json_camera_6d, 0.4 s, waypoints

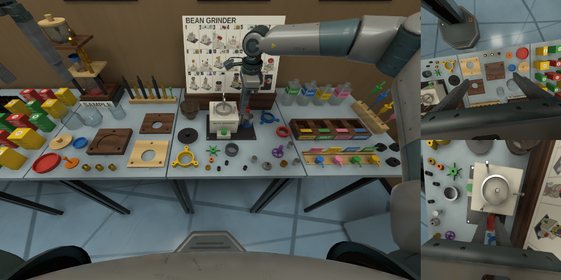R 140 -140 668, 0 62 79, -1 -79 62, 21. L -412 -151 363, 0 61 79, -100 1 -1, 128. Base. Camera 545, 0 -61 -79
{"right": {"position": [0.140, -0.140, 0.668], "rotation": [-1.000, 0.006, -0.009, -0.010, -0.787, 0.617], "gripper": 0.021}, "left": {"position": [-0.412, -0.151, 0.363], "rotation": [0.014, 0.788, -0.615, -1.000, 0.011, -0.009], "gripper": 0.128}, "base": [0.000, 0.000, 0.000]}

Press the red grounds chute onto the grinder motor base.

{"right": {"position": [0.139, -0.130, 0.679], "rotation": [-1.000, 0.007, -0.008, -0.010, -0.791, 0.611], "gripper": 0.009}, "left": {"position": [-0.412, -0.152, 0.363], "rotation": [0.014, 0.789, -0.615, -1.000, 0.011, -0.009], "gripper": 0.128}, "base": [0.000, 0.000, 0.000]}
